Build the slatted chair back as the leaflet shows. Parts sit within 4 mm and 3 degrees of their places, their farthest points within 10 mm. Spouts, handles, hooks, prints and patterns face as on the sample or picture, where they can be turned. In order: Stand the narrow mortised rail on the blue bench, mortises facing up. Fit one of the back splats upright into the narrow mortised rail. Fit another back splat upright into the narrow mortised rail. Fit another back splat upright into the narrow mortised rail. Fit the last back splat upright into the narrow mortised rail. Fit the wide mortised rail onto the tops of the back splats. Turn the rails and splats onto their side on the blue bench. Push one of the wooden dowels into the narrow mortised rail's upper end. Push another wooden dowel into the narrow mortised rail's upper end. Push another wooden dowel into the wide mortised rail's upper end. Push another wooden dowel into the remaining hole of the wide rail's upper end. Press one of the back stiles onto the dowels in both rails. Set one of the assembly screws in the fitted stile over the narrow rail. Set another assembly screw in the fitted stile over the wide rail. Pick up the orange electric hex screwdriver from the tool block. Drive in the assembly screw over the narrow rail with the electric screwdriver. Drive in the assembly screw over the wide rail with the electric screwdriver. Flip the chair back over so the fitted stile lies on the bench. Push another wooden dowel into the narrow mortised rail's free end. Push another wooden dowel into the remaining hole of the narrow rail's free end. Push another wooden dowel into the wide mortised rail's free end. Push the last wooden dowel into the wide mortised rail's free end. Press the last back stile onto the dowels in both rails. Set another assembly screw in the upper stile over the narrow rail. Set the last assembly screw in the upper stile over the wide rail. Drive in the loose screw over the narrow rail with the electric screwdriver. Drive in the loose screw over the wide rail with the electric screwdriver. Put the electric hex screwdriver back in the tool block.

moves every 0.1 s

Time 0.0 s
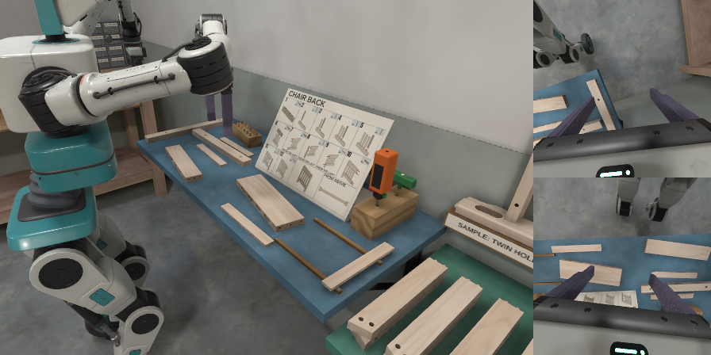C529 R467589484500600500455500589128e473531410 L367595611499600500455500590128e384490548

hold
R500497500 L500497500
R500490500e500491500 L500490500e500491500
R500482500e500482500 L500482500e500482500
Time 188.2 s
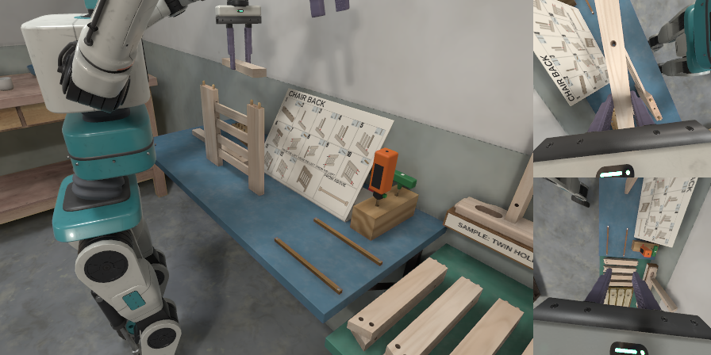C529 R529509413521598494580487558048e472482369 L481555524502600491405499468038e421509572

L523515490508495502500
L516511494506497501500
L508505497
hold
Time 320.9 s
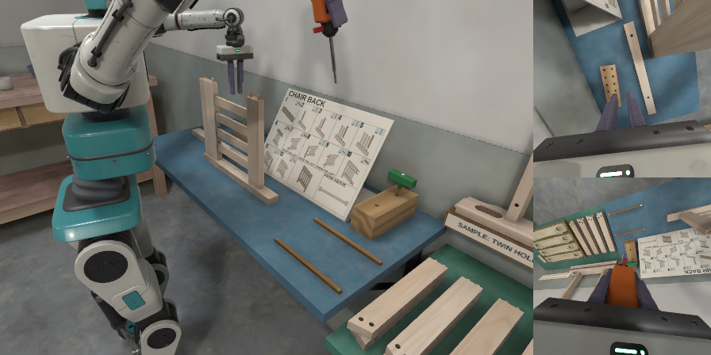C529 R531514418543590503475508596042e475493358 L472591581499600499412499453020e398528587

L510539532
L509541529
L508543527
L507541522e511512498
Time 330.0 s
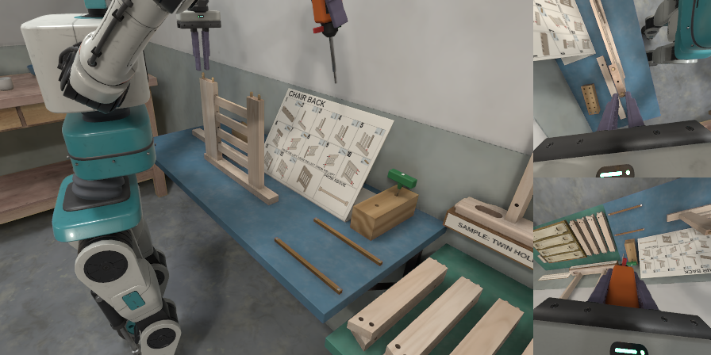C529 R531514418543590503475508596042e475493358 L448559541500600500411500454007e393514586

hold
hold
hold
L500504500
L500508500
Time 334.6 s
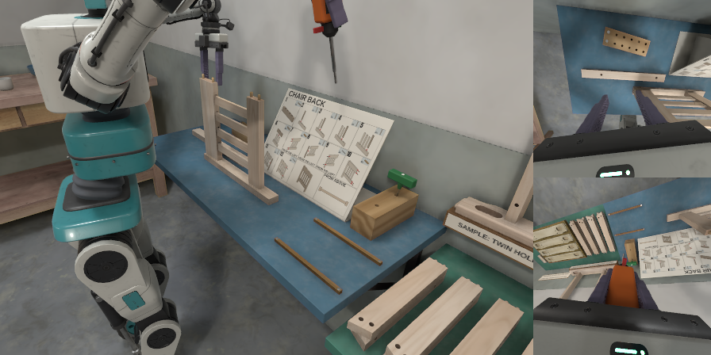C529 R531514417543590503475508596042e475493358 L450579571497599488579495439064e379525589

L495515496501482503500e496501500
L496515495502482503500e498501500
L497516495502482503500
L497517495502482503500
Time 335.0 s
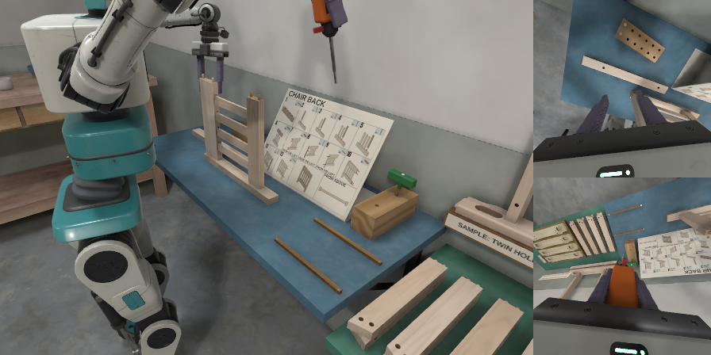C529 R531514417543590503475508596042e475493358 L448586569495599490593501464064e378526589

L497518494502482503500
L498520494502482503500
L499521494502481502500
L500522495503481501500
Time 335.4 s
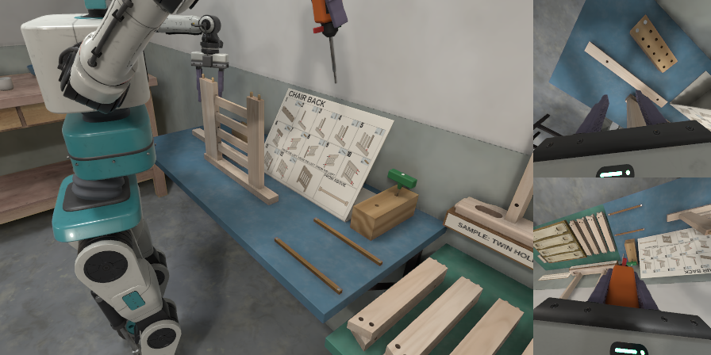C529 R531514418543590503475508596042e475493358 L448595566494599492600505492064e378528590

L501523495503482501500
L502524495503482501500
L502525496503482500500
L503528497503482500500
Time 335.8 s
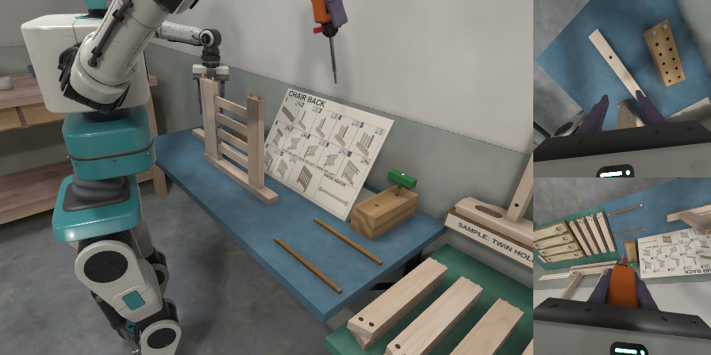C529 R531514417543590503475508596042e475493358 L448605565495600494599506516064e380530590

L504530498503481499500e507503500
L506531500503481499500
L506532500502482498500
L506532501502483498500
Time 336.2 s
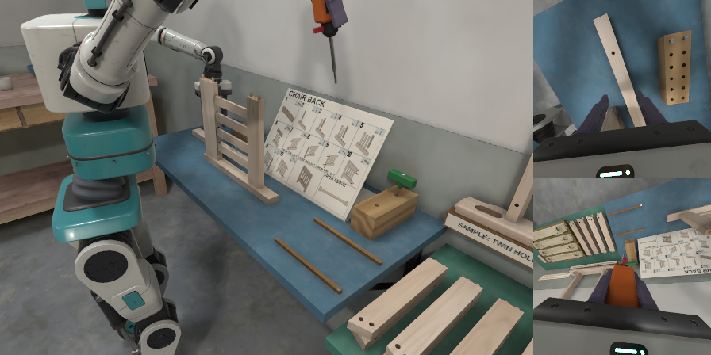C529 R531514417543590503475508596042e475493358 L451621564498600498589503546064e384532590

L507530502502485498500
L506524502502488498500
L504517501502491499500
L502509501501495499500
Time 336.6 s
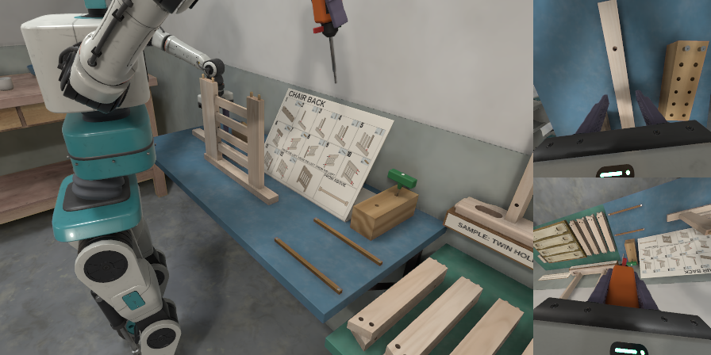C529 R531514417543590503475508596042e475493358 L453630565499600500580500561064e388535590

hold
L500500500
hold
hold
L500512499
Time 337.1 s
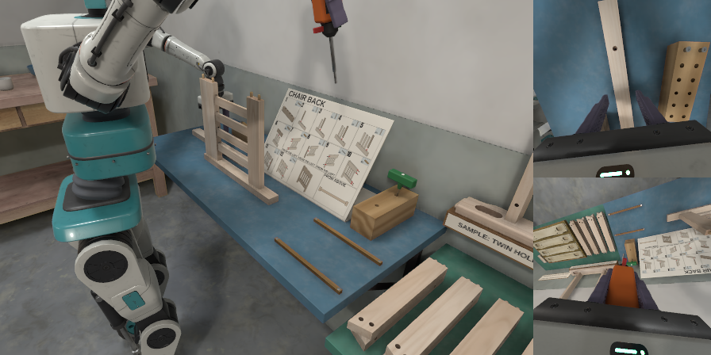C529 R531514417543590503475508596042e475493358 L453631565500600500579500561064e388536590

L501523499
L500523500e509504499
L500517500
L501509500
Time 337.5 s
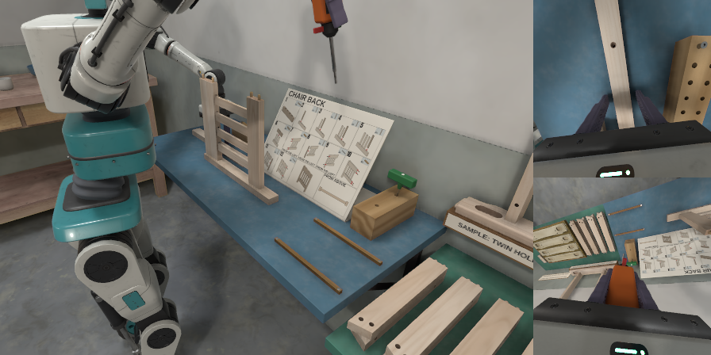C529 R532514418543590503475508596042e475493358 L454640565500600500579500561064e391538589

L500503499
hold
L500500500500500500460
L500500500500500500460
L500500500500500500460
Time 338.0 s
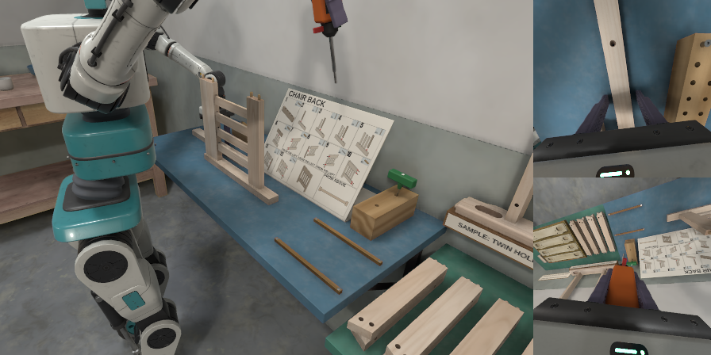C529 R531514418543590503475508596042e475493358 L454640564500600500579500561064e392538589

hold
L499500500500500500460
L499500500500500500460
hold
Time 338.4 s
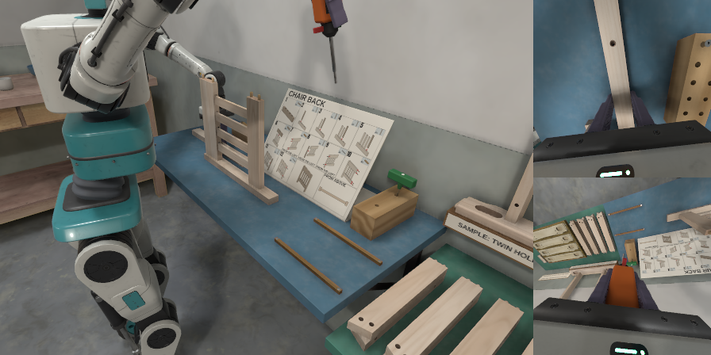C529 R531514417543590503475508596042e475493358 L454640564500600500579500561038e392538589

hold
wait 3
L501484500
L503467500
L512456500498500498500
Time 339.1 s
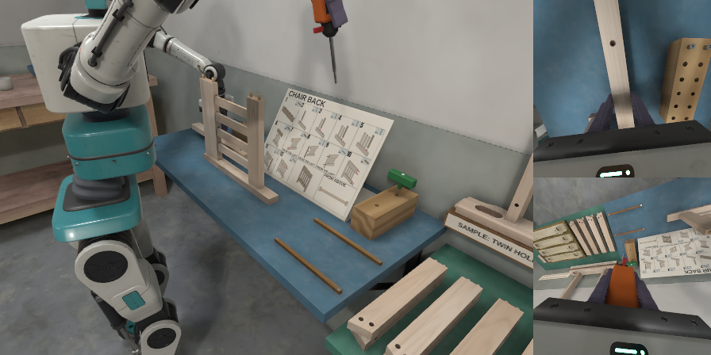C529 R531514418543590503475508596042e475493358 L455631564500600500579500561038e390536589

L519452500496501497500
L525451499495502497500
L529452497495503497500e509483498
L530452494496505496500
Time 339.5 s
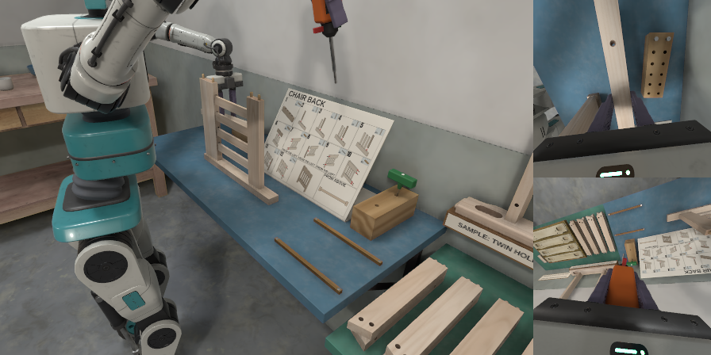C529 R531514418543590503475508596042e475493358 L466610564505600492582500558038e391530589

L530452491497506494500
L528454486498509494500
L527456483499513494500
L524460480500515494500
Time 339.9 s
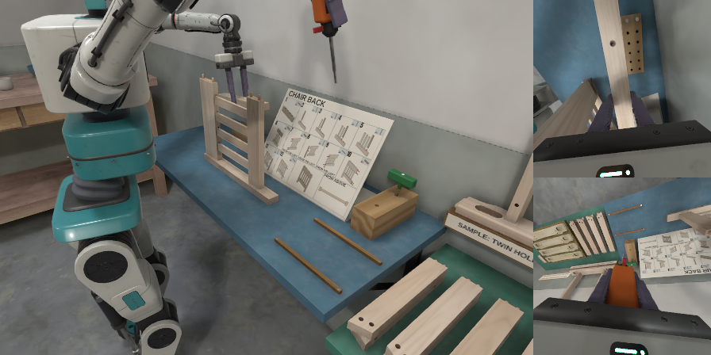C529 R531514418543590503475508596042e475493358 L478590557512599488590494544038e397524587

L520465478501517494500
L514472479503518495500
L510477480503518496500
L507480480504518497500
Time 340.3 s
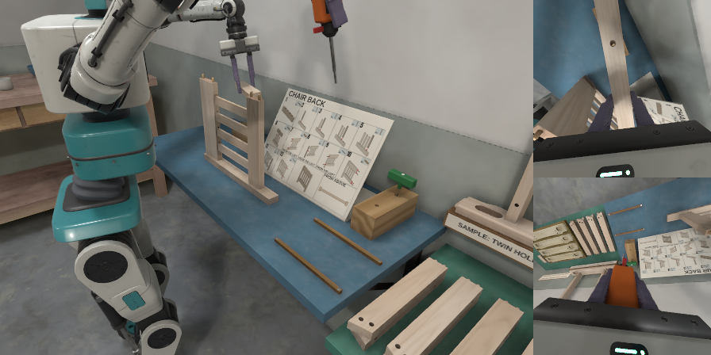C529 R531514418543590503475508596042e475493358 L484578548515598488598487517038e404519584

L505482482504518497500
L503484483504518498500e509489494
L502485484504518498500e510489493
L502486485504518498500e510491493
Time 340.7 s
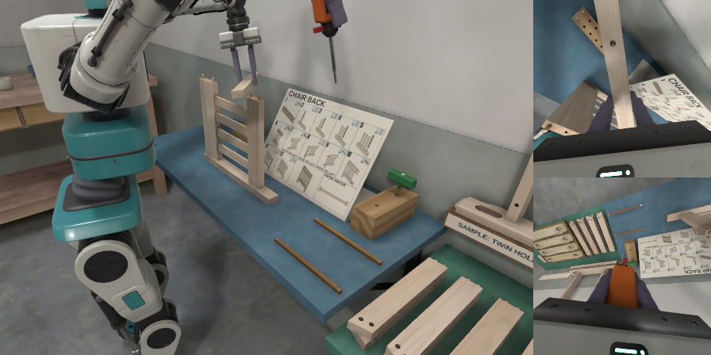C529 R531514418543590503475508596042e475493358 L486571540516598491598483488038e409515581

L501486486504518499500
L499486487504518499500
L499487488504518499500
L499487489504518500500
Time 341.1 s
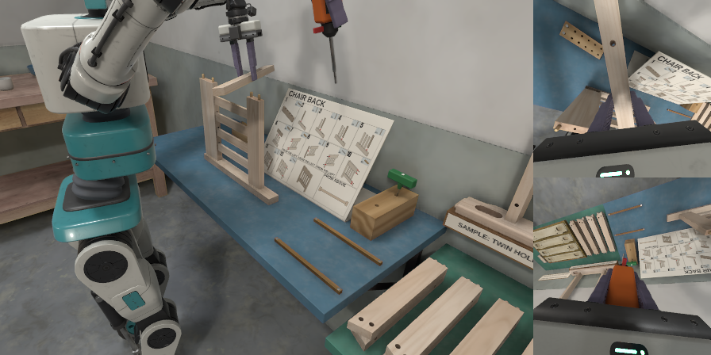C529 R531514418543590503475508596042e475493358 L486566535515599493590484460038e412512579

L499487489504518500500
L498488490504518500500
L498488491504518500500
L498488492503518500500
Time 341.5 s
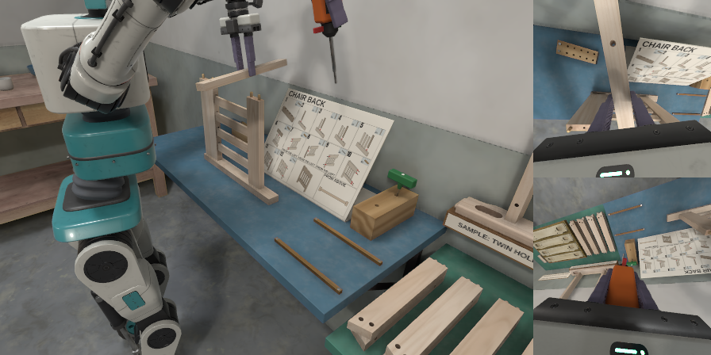C529 R531514418543590503475508596042e475493358 L485561530513599495575487435038e416509576

L498488492503518500500
L498488493504518501500
L498488492504518501500
L498489493503518500500
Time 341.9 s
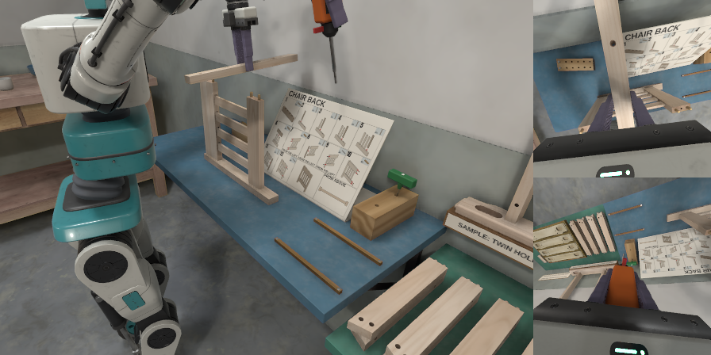C529 R532514417543590503475508596042e475493358 L485556527510599497554492416038e419507573

L498489495503519500500
L498489496503519501500e505493493
L499489495503518501500e505493493
L499490495503518501500e505495494
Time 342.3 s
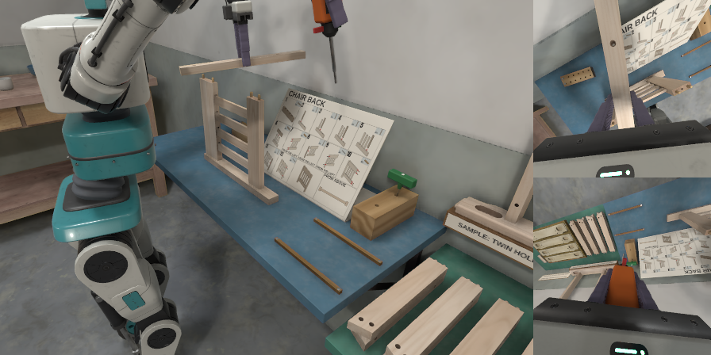C529 R531514417543590503475508596042e475493358 L484551525509600499527497404038e421505570

L499491496503518501500e505496494
L499491497502518501500
L499491497502518501500
L499492497502519501500e501491494
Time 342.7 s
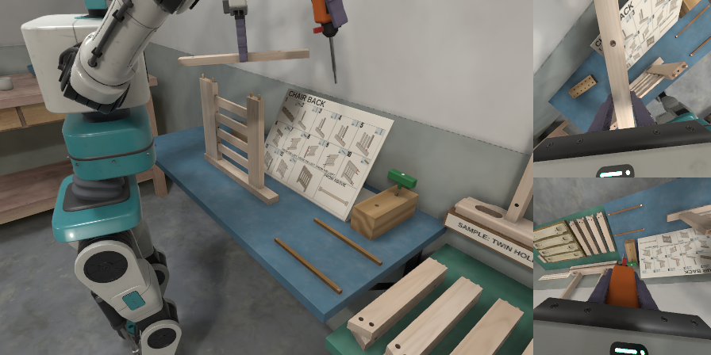C529 R531514418543590503475508596042e475493358 L484548523507600501499501400038e423504568

L500494498502519502500e500488493
L500494498502518501500
L500495498502518501500e501494495
L501495499501518501500e500491494
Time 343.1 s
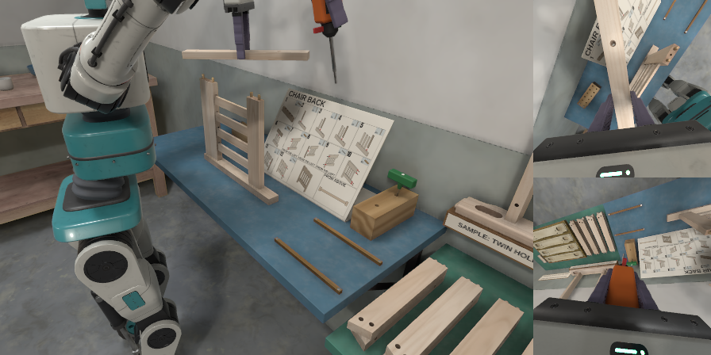C529 R531514418543590503475508596042e475493358 L484546523505600502474503404038e424500566

L501496499501518501500e501494495
L501498499501519501500e504500497
L501500499501519501500
L502501499501518502500e501496496
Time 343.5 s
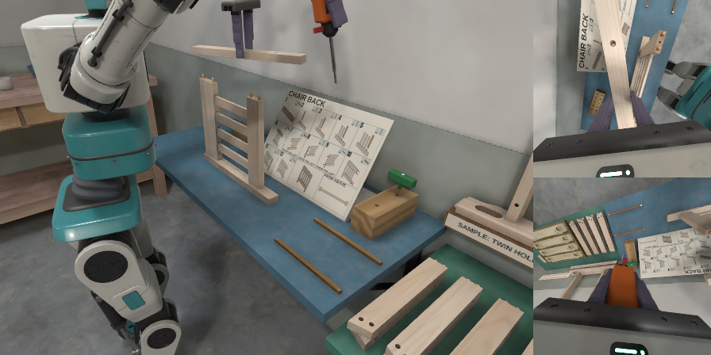C529 R531514418543590503475508596042e475493358 L485545522503600502444504417038e425499564

L502503499500518502500
L502504498500519501500e502500498
L503506499500519501500e503503499
L504508499500518501500e505506500
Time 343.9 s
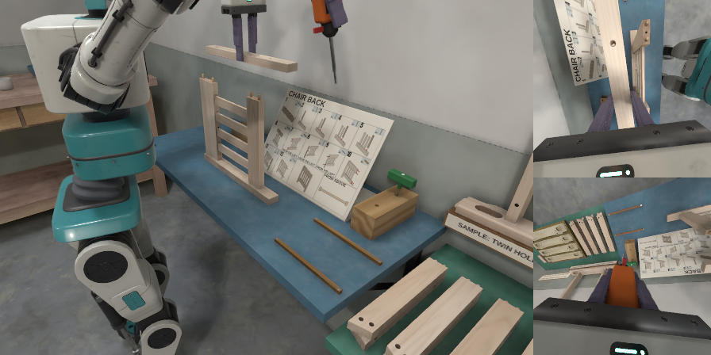C529 R531514418543590503475508596042e475493358 L486547521502600502425503434038e426499563

L504510499499518501500e506508501
L503511499499517501500e505508501
L503511500499515501500e505508501
L503509499500512501500e504506500
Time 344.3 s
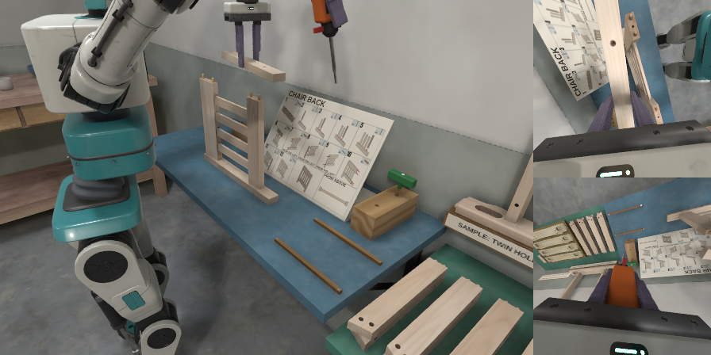C529 R531514418543590503475508596042e475493358 L488553521500600500409500458038e428503564

L502506499500508501500
L501502499500504500500
hold
L499499500
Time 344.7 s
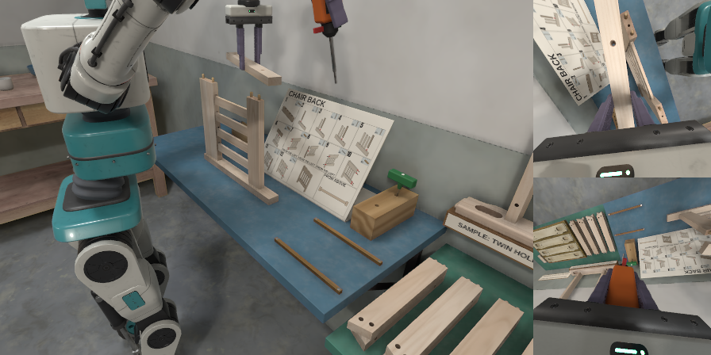C529 R531514418543590503475508596042e475493358 L488554521500600500407500463038e429504563

hold
hold
L493500490500496500500
L486500480500491500500
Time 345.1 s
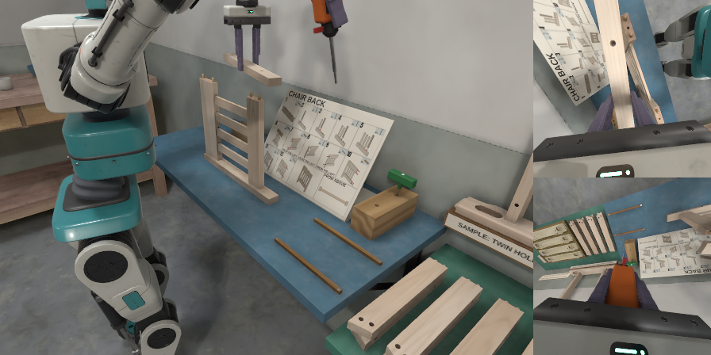C529 R532514418543590503475508596042e475493358 L486555518500600500409500459038e429504564

L481500472500488500500
L479502469499487500500
L481505471499488501500
L485508477500490501500
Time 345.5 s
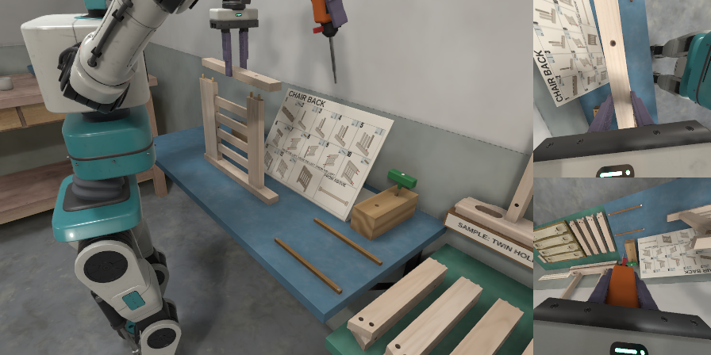C529 R531514418543590503475508596042e475493358 L478556505500600500418500443038e429501562

L491511487500494500500
L496512495
L499508500
hold
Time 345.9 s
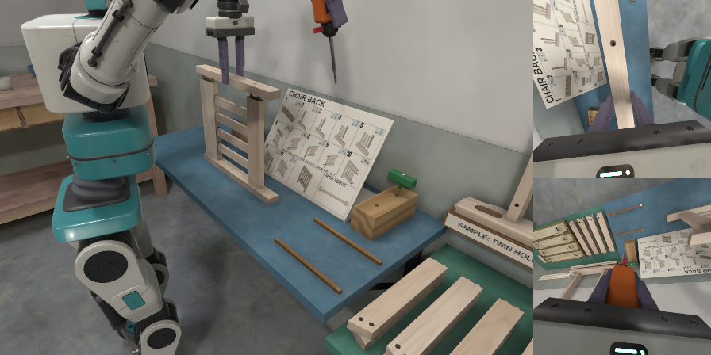C529 R531514418543590503475508596042e475493358 L476561503500600500420500440038e430502561

hold
hold
L499501500500499500500
L499503499
L499504500
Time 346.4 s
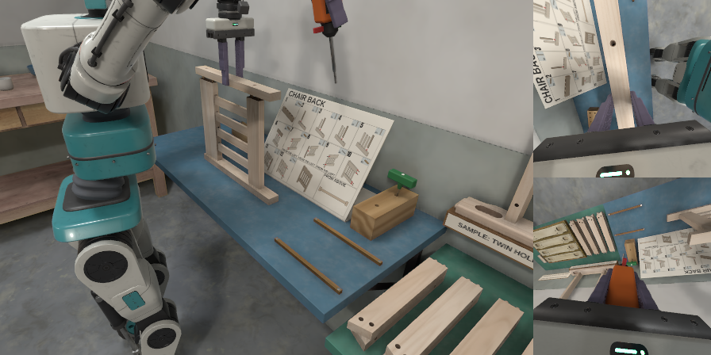C529 R531514418543590503475508596042e475493358 L476561503500600500421500439038e430502562

L499504500
L500504500
L499505500
L499504500
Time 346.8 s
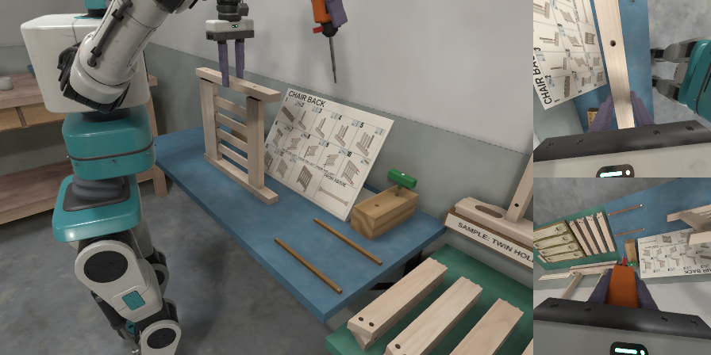C529 R531514417543590503475508596042e475493358 L476562503501600500421500439038e430503562

hold
hold
L499507500
L499511500
L499514501e501502500
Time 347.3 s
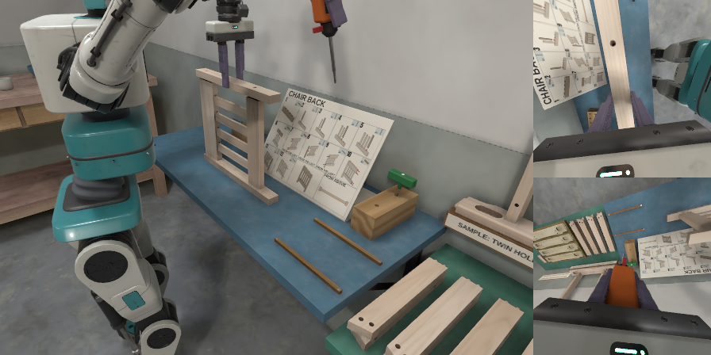C529 R531514417543590503475508596042e475493358 L476563503501600500421501439038e430503562

L499517501
L499518501
L499520501
L499520501
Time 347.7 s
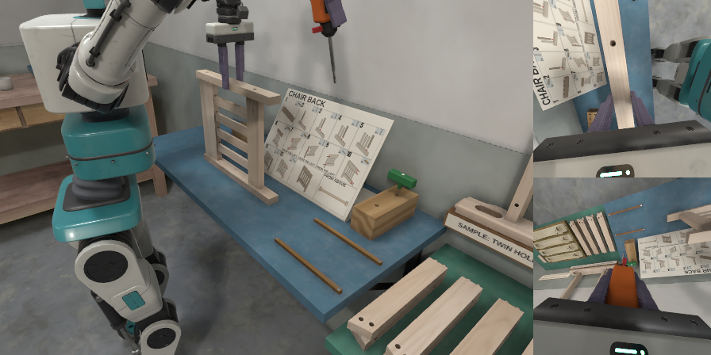C529 R531514417543590503475508596042e475493358 L476564503501600500421501439038e430503562

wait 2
L499511501
L499504501
L499501501
L499500500500500501514
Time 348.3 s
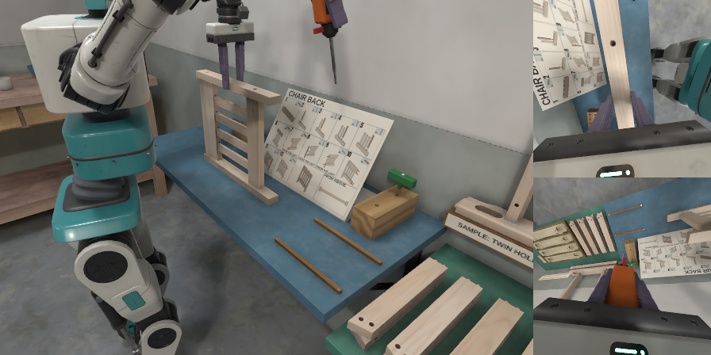C529 R532514417542590503475508596042e475493358 L476564503501600500421500439038e430503562

hold
hold
hold
L500498500
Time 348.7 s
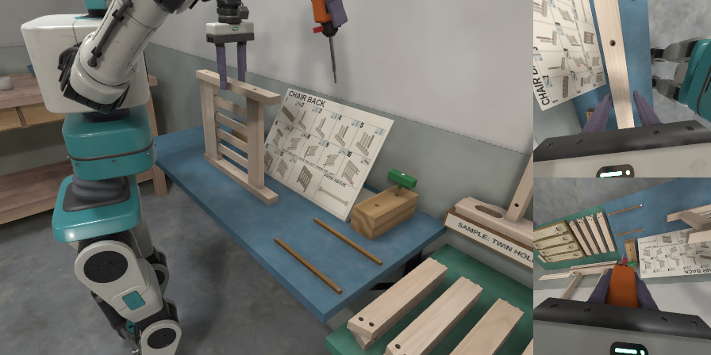C529 R531514418543590503475508596042e475493358 L476564503500600500421500439052e430503562

L499487501
L496476504500500500470
L487481517
L477491530501500500460
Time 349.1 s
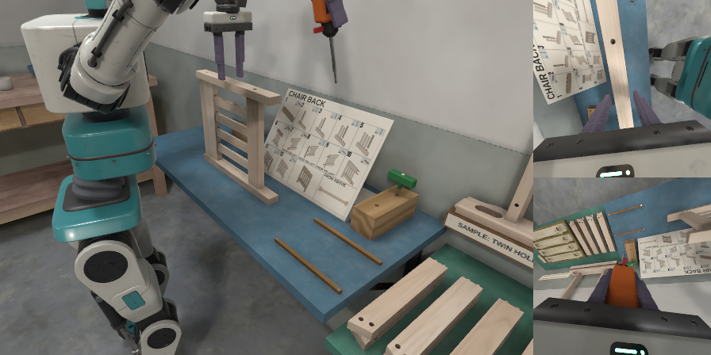C529 R532514417543590503475508596042e475493358 L474557506500600500421500439052e426501564

L472497537500500501460
L471498538500500501460e464506528
L471499537
L472500536
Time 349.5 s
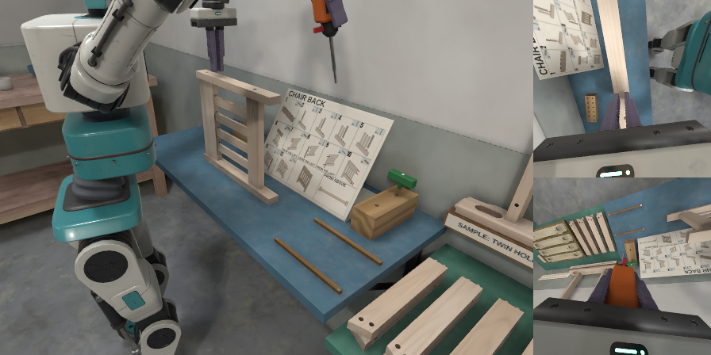C529 R531514418543590503475508596042e475493358 L461556523500600500421500439012e411504576

L476501531
L481502525
L488506515
L495510506
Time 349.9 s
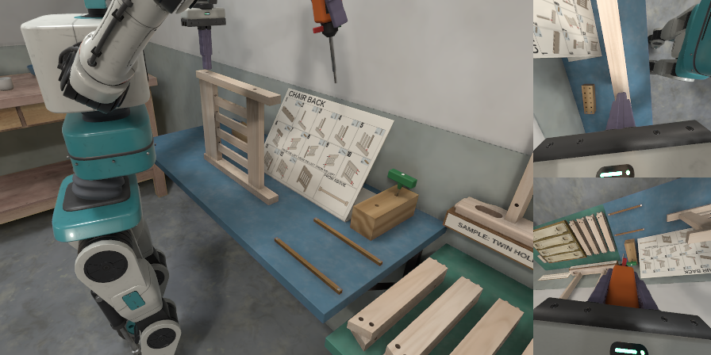C529 R531514418543590503475508596042e475493358 L453557533500600500421500439000e399509583

L499508502
hold
hold
hold
L500505500
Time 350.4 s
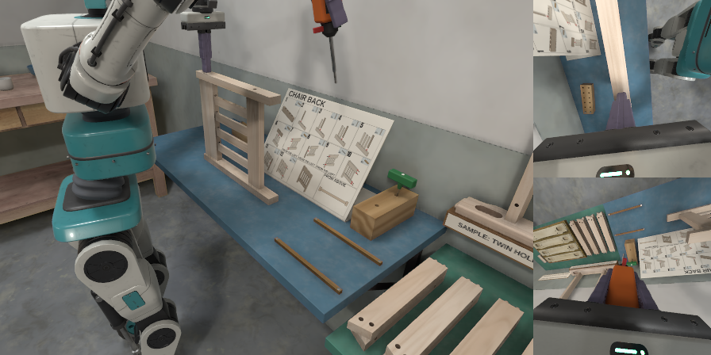C529 R531514417543590503475508596042e475493358 L452559534499600500421500439000e399510583

L500511500
L499514500
L499517500
L500518500
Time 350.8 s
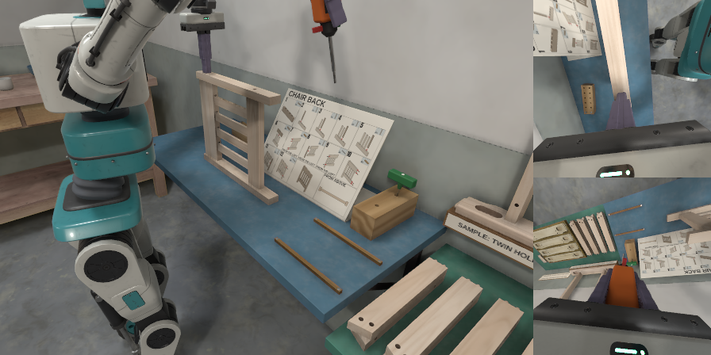C529 R531514417543590503475508596042e475493358 L452560534501600500421501439000e398510583

L500518500
L500519500
hold
hold
L500520500
L500521500
L500522500
L500523500
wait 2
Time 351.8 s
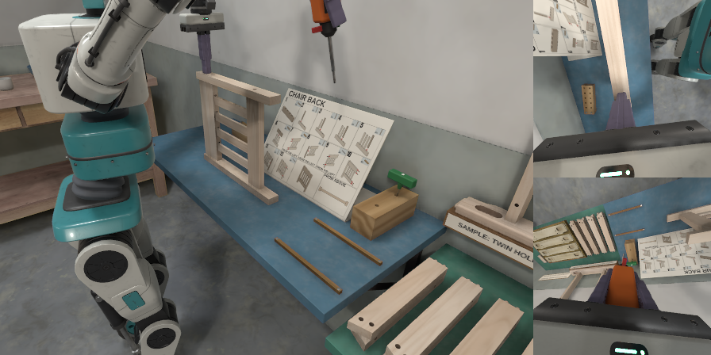C529 R531514417543590504475508596042e475493358 L453560534502600500421502439000e398511584

hold
L500517500e500502501
L500511500
L500505500
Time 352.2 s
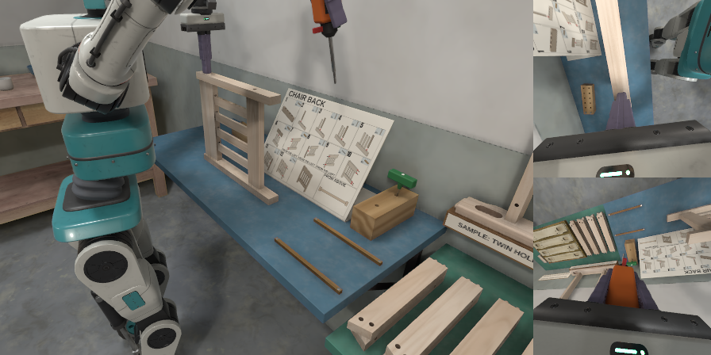C529 R531514417543590503475508596042e475493358 L453560534501600500421501439000e398510583

L500499498
L505491493
L511485486
L519489475
